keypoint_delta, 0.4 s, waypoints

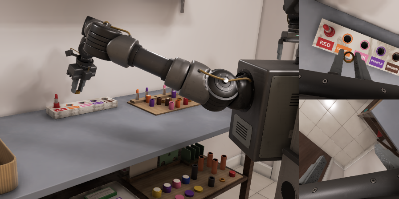R 689 197 1475, 0 100 0, -98 0 -17, 110. L -292 347 1261, -29 92 27, 67 0 74, 23. Base. Camera 460, 1 29 96, 100 -5 0

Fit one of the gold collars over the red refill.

R500500500 L419490485483499482514498517 B500500500
